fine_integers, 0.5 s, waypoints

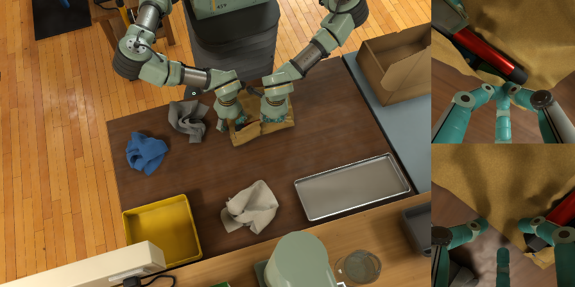R 444 -125 820, 0 0 -100, 98 18 0, 44, tips 0 -30 147, 26 15 147, -26 15 146. L 499 15 861, -8 3 -100, -94 34 9, 0, tips 0 7 148, 3 -5 145, -7 -4 148. Base. Camera 1037 -252 1953, -42 5 -91, 27 96 -7
44434,-12464,82007,-20120,-24095,11,4423,0,-3005,14689,2606,1500,14656,-2624,1500,14645,49862,1508,86068,17769,-25285,-1130,0,0,736,14814,286,-506,14511,-679,-386,14791,0,0,0

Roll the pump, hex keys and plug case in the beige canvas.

41734,-13850,84317,-18176,-25590,-5,4397,0,-3014,14687,2642,1472,14656,-2588,1491,14635,49602,1477,86153,17770,-25288,-1131,3083,0,-1904,13109,-2056,1190,12429,2359,1399,12203,10,2,2
